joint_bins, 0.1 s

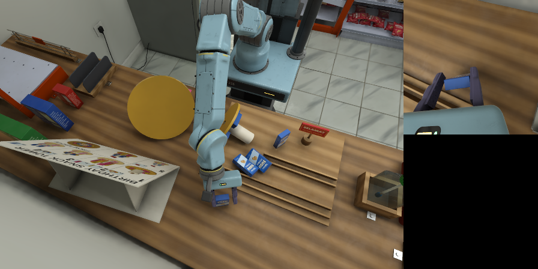R joints 7 45 18 85 15 17 131, 752 103 916, 57 32 -76, 49 -87 0, 50. Torso joints 458. Base. Camera 888 171 1604, -42 -25 -87, -40 91 -7

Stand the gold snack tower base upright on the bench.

129 127 128 129 128 129 128 177 128 128 128 128
